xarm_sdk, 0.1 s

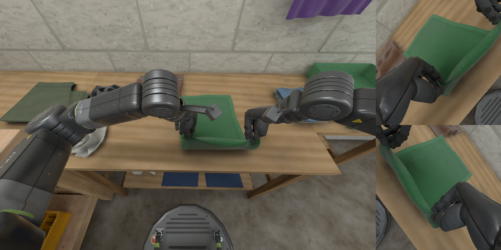R 379 -205 882, -24 0 -97, 90 38 -22, 0, tips 16 35 124, 21 50 125, 4 49 127, -12 47 122, -28 49 109. L 385 -2 882, -24 0 -97, -90 37 23, 0, tips 17 -43 123, 21 -59 126, 4 -55 125, -13 -51 122, -28 -53 109. Base. Head 0 46. Camera 142 -1 1272, 59 0 -81, 0 -100 0
right.set_servo_cartesian([378.6, -204.8, 882.3, -166.9, -5.1, 111.9])
right.set_gripper_position(0)
right.move_thumb(15.6, 34.8, 123.7)
right.move_index(21.1, 49.8, 125.5)
right.move_middle(4.4, 49.3, 126.6)
right.move_ring(-12.5, 46.9, 121.9)
right.move_little(-27.8, 49.3, 109.3)
left.set_servo_cartesian([384.7, -2.0, 882.0, 166.9, -5.0, -110.8])
left.set_gripper_position(0)
left.move_thumb(17.1, -43.2, 122.5)
left.move_index(20.8, -59.1, 125.6)
left.move_middle(3.8, -55.4, 124.6)
left.move_ring(-12.5, -51.0, 121.8)
left.move_little(-27.8, -53.0, 109.5)
base.move(0.0, 0.0, 0.0)
head.move(0.0, 45.8)

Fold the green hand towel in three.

right.set_servo_cartesian([380.0, -204.7, 882.7, -166.7, -5.3, 111.9])
right.move_thumb(20.6, 72.3, 104.4)
right.move_index(17.6, 26.5, 113.2)
right.move_middle(5.1, 35.5, 118.7)
right.move_ring(-12.5, 46.8, 121.9)
right.move_little(-27.8, 49.8, 109.3)
left.set_servo_cartesian([386.2, -1.5, 882.6, 166.6, -5.0, -110.8])
left.move_thumb(17.1, -57.3, 116.4)
left.move_index(20.1, -46.4, 120.9)
left.move_middle(4.3, -50.8, 122.5)
left.move_ring(-12.6, -50.9, 121.8)
left.move_little(-27.7, -52.9, 109.5)
base.move(-0.1, 0.0, 0.0)
head.move(-0.1, 45.7)
